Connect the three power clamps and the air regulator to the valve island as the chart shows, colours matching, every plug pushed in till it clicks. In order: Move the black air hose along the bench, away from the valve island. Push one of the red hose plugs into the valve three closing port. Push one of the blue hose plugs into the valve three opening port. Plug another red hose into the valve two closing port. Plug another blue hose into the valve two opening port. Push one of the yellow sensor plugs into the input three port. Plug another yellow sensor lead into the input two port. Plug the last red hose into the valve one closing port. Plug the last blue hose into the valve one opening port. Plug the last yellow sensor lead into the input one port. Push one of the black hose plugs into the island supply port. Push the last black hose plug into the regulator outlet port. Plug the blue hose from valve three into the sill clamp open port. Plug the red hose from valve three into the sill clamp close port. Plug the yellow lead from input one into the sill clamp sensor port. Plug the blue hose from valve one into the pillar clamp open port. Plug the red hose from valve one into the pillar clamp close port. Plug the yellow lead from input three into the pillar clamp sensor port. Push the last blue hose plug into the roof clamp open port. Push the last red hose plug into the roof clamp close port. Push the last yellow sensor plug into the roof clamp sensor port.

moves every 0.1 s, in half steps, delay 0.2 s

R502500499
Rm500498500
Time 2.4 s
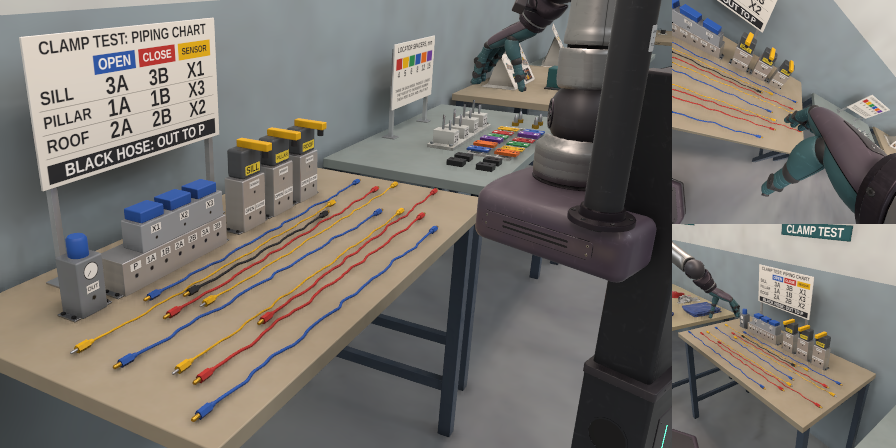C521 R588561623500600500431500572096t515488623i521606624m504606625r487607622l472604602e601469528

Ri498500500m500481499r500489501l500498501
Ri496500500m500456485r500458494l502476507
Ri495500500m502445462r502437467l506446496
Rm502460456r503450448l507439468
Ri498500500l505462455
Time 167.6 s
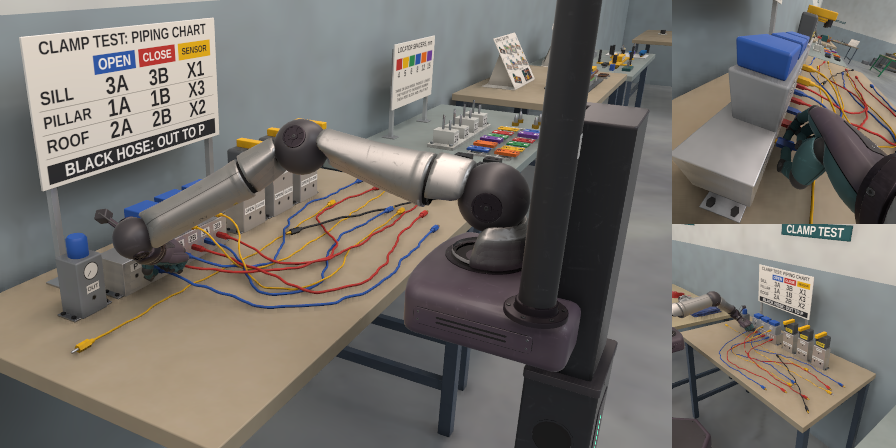C521 R405660582472589536550481585000t514537604i518560608m506545563r490543556l478542550e485578547

hold
hold
hold
hold
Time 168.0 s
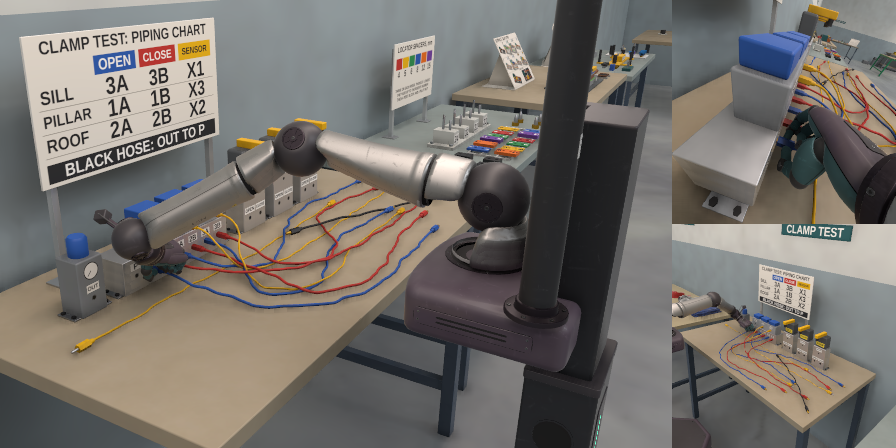C521 R404660583472589536550481585000t514538604i518561608m506545563r490543556l478542550e484579547

hold
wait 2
R490496494t503509495i503487493
R495498496500498500500t500500501i500499500
R499498498t500498500i500501500
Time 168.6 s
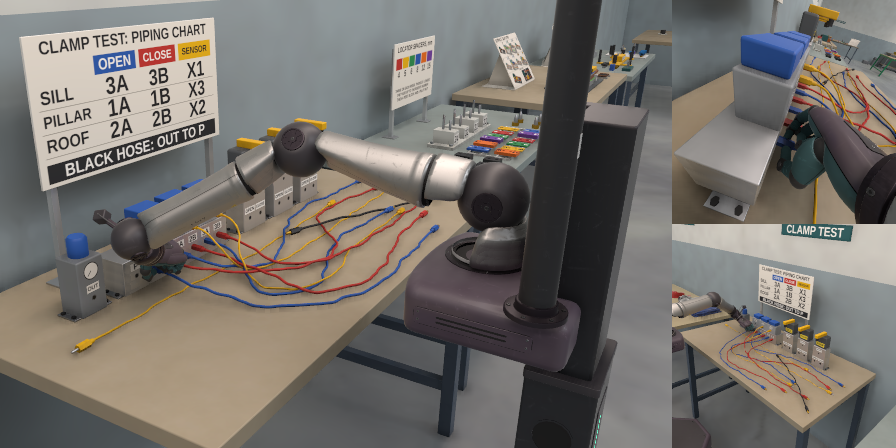C521 R404660583472589536550481585000t515538604i518561608m506545563r490543556l478542550e484579547

R503498501500500500500t500495501i499502500
Rt500494502i500502499
Rt500496501
Rt500498499
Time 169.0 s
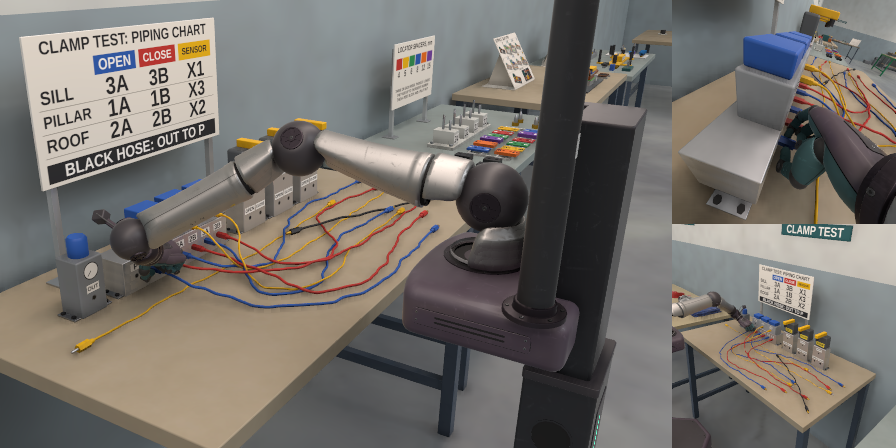C521 R404660582471589536550481585004t515536604i518565609m506545563r490543556l478542550e484579547

hold
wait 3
Rt500499501i500499500m500499502r500499502l500499501
R504494500t501497502i499500500m500499505r500497503l501497503
R508488498t502496502m500498507r500498506l500499504
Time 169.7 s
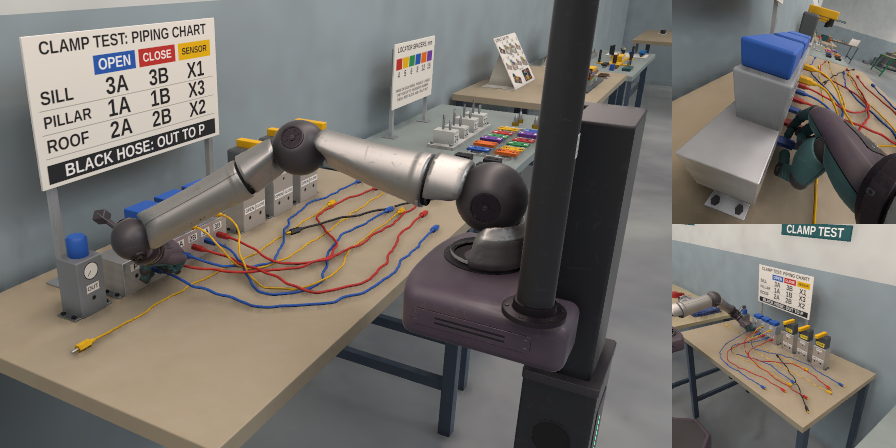C521 R404660582472589536550481585009t515532604i518566608m506545563r490543556l478542550e485578547

R516474488m500499507r500499504l501498504
R529460479m500500506r500500503l501499505
R548450464500498500500r500500502
R569446447500496500500i500500499r500500502l500501503
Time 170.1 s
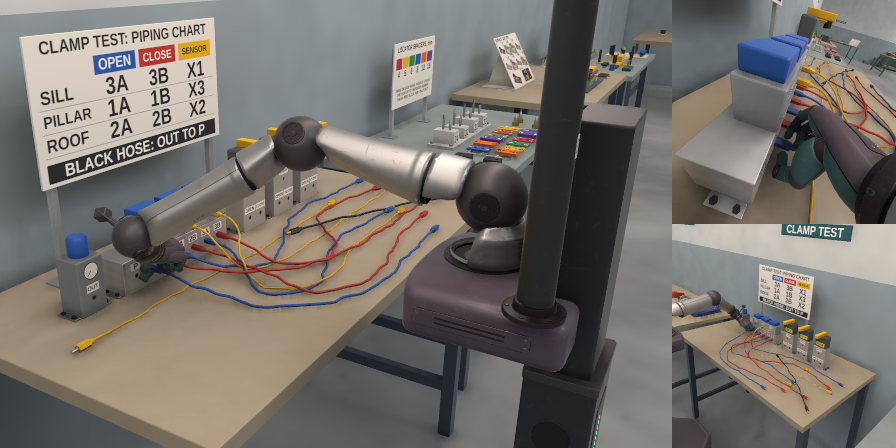C521 R405658581472589536550481585011t517528606i517566608m506543571r490540561l478539555e485577548

R569452438497488499500m500500501r500500502l500500502
R549464436495474498500r500500502
R520478441495462498500r500500502
R497490449494456497500
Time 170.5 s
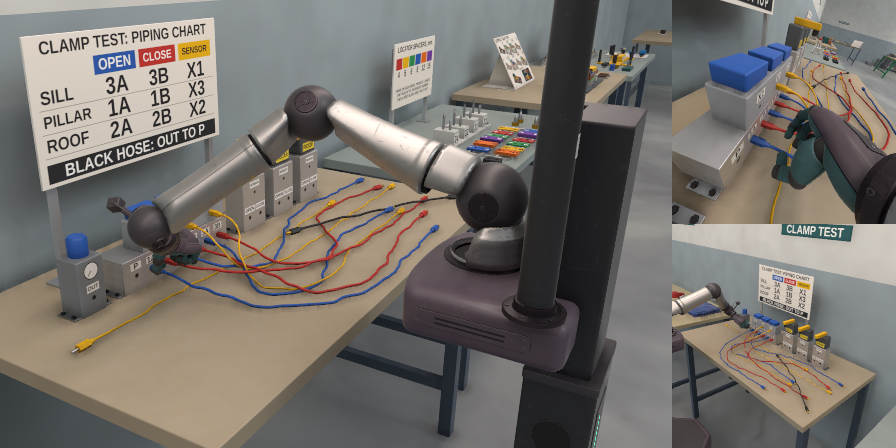C521 R415650573470589535546482587012t517528606i517566607m506543574r490540564l479539559e490563550

R485496453494454497500
R481498458494454497500
R479498459493454499500e518484515
R479498459493454499500e517488518
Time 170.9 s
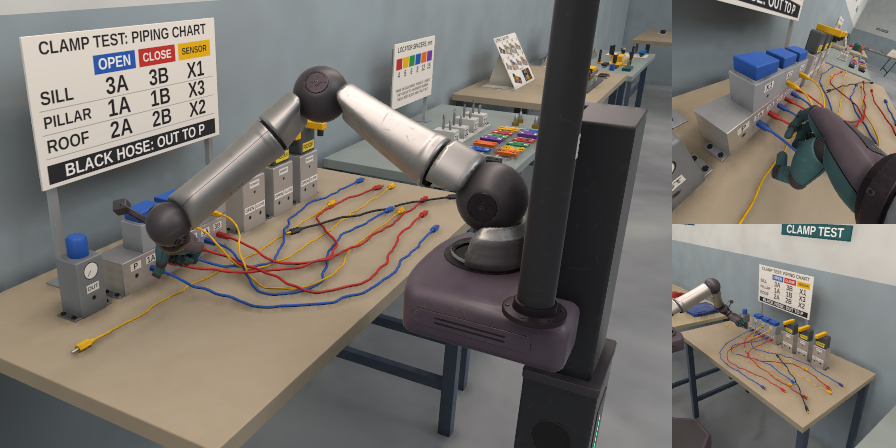C521 R414648564464590524524484596012t517528606i517566607m506543574r490540565l479539559e494555552

R476498458493452499500
R476498458495452498500
R476498458495452498500
R479498459495454498500
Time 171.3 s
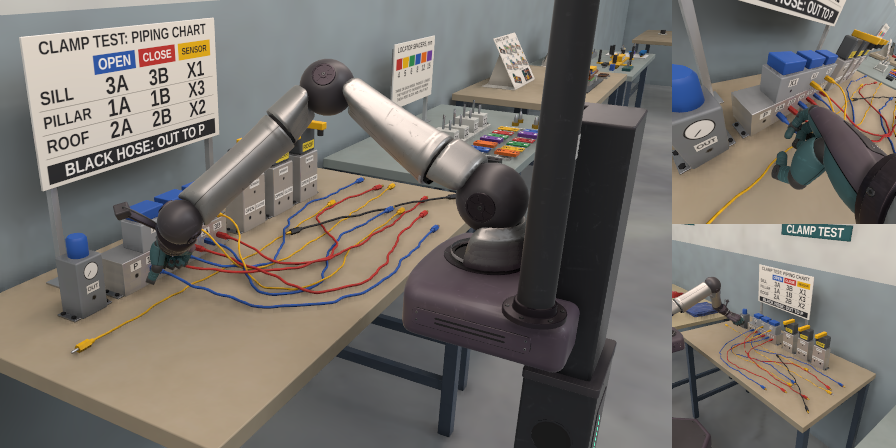C521 R410648558461591512501487599012t517528606i517566607m506543574r490540566l479539559e497553554

R477496460493454499500
R477496460493454499500
R476498458493452499500
R477498460493454499500
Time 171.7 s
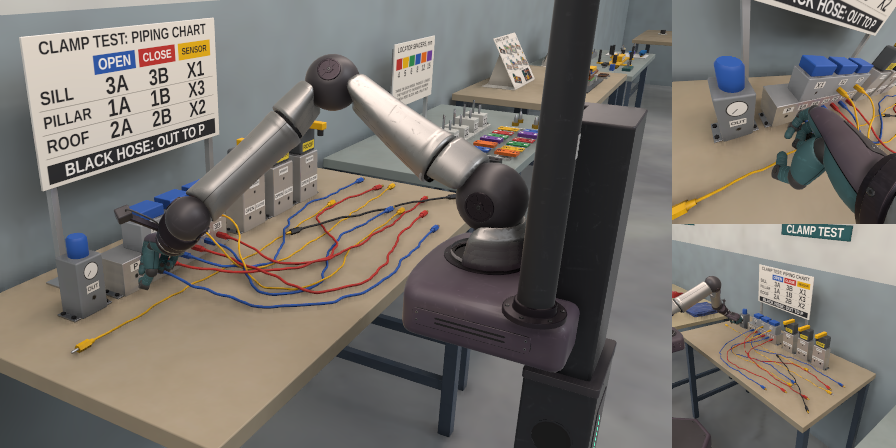C521 R406648549461592497472491595012t517528606i517566607m506543574r490540566l479539559e499551556

R476498458493454499500
R476498458493454499500
R476498458493452499500
R477498460493452499500
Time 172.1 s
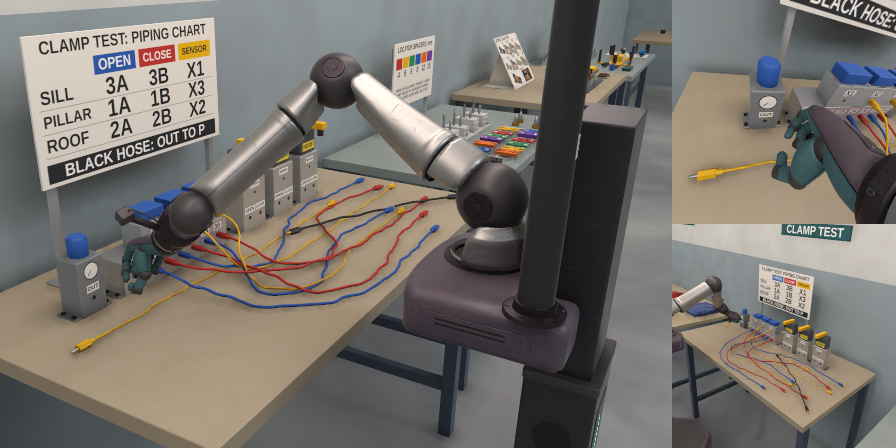C521 R401648542464592483448495585012t517528606i517566607m506543574r490540566l479539559e501550559

R476498458493452499500
R475500455493454499500e494522510
R470508450496458500500e486532503
R468524442496466500500
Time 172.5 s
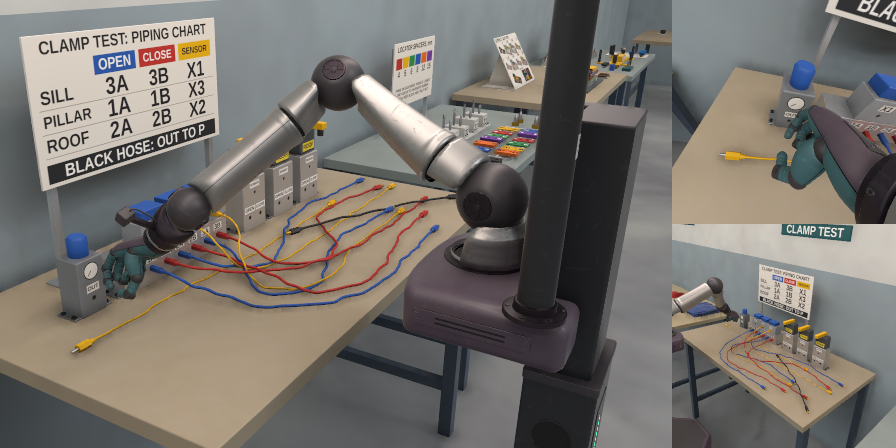C521 R397649534472591471427499568012t517528606i517566607m506543574r490540566l479539559e501552561

R468536442496474500500
R471540445
R479536459
R486526471
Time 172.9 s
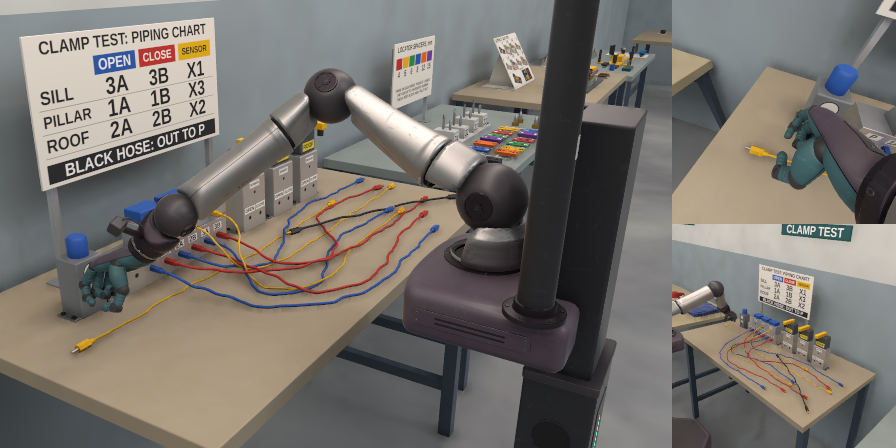C521 R392653525478591464415500553012t517528606i517566607m506543574r490540566l479539559e498558560

R494516485
hold
R501502497
hold
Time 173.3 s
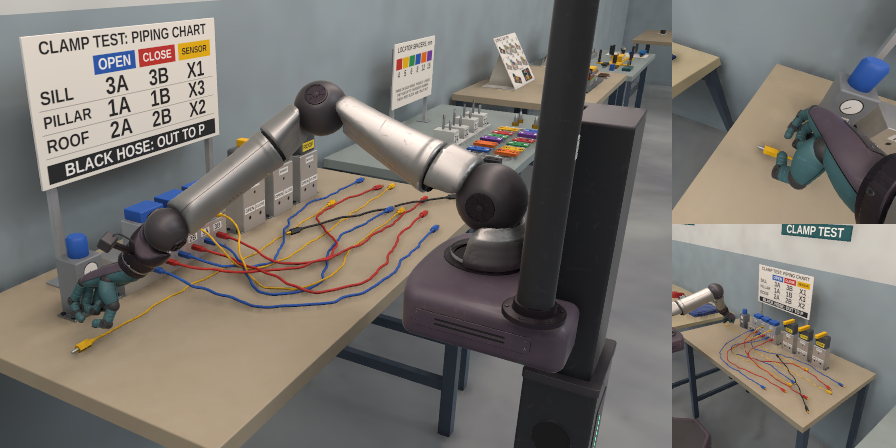C521 R389657520479591463414501551012t517528606i517566607m506543574r490540566l479539559e494563557

hold
R503498501
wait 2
R502504499
R500512496501498502500
R498526492
